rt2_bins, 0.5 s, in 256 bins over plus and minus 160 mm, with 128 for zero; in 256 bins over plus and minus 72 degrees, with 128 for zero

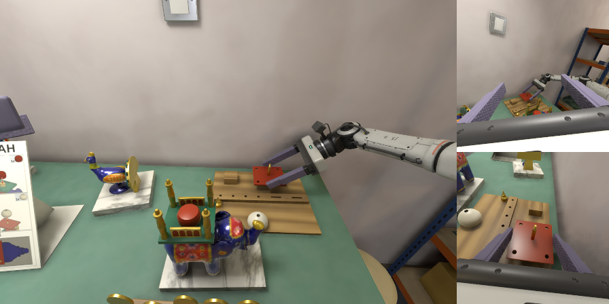R 597 -273 45, 24 78 -57, 96 -29 0, 92. L 379 143 380, 51 -86 -7, -78 -49 38, 128. Base. Camera 156 -22 463, 80 -21 -56, -25 -97 0

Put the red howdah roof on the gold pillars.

0 119 139 191 128 128 129 92 128 128 128 128 128 128 0 128 128 128
